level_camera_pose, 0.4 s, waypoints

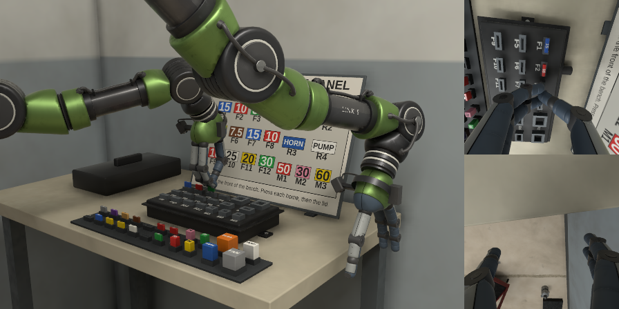R 238 370 844, 0 100 0, 66 0 75, 126, tips 0 -75 146, 12 74 147, -12 74 147. L -50 300 1090, 2 100 1, 63 -2 77, 0, tips 0 3 143, 12 -4 145, -12 -4 145. Base. Camera 376, 0 22 98, 100 1 0
R559593461500600500566500575126t500500500i500500500m500500500 L487575523502600501563498577000t500500500i500500500m500500500 B500500500

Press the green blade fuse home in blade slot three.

R560593461 L486579522500600500563499577000t500478487i500517491m500517491
